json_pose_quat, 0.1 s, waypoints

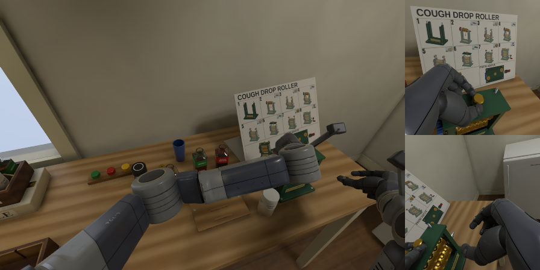R 445 -376 191, 74 25 -63, 34 -94 3, 18, tips 15 24 124, 15 70 125, 7 44 74, -10 40 66, -21 39 59. L 547 -295 175, 27 -67 -69, -94 -34 -4, 6, tips 17 -32 124, 16 -61 125, 7 -45 62, -10 -43 56, -22 -42 51. Base. Camera 119 1 583, 78 3 -63, 4 -100 0
{"right": {"position": [0.445, -0.376, 0.191], "rotation": [0.062, -0.887, -0.161, -0.428], "gripper": 0.018, "thumb": [0.015, 0.024, 0.124], "index": [0.015, 0.070, 0.125], "middle": [0.007, 0.044, 0.074], "ring": [-0.010, 0.040, 0.066], "little": [-0.021, 0.039, 0.059]}, "left": {"position": [0.547, -0.295, 0.175], "rotation": [0.210, 0.747, -0.537, 0.330], "gripper": 0.006, "thumb": [0.017, -0.032, 0.124], "index": [0.016, -0.061, 0.125], "middle": [0.007, -0.045, 0.062], "ring": [-0.010, -0.043, 0.056], "little": [-0.022, -0.042, 0.051]}, "base": [0.000, 0.000, 0.000]}

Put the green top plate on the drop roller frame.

{"right": {"rotation": [0.068, -0.888, -0.158, -0.427], "gripper": 0.026, "thumb": [0.015, 0.019, 0.124], "index": [0.015, 0.075, 0.125], "ring": [-0.010, 0.040, 0.065], "little": [-0.021, 0.039, 0.060]}, "left": {"position": [0.547, -0.295, 0.174], "gripper": 0.000, "thumb": [0.017, -0.031, 0.124], "index": [0.015, -0.062, 0.125], "ring": [-0.010, -0.043, 0.055], "little": [-0.021, -0.042, 0.051]}, "base": [0.000, 0.000, -0.001]}
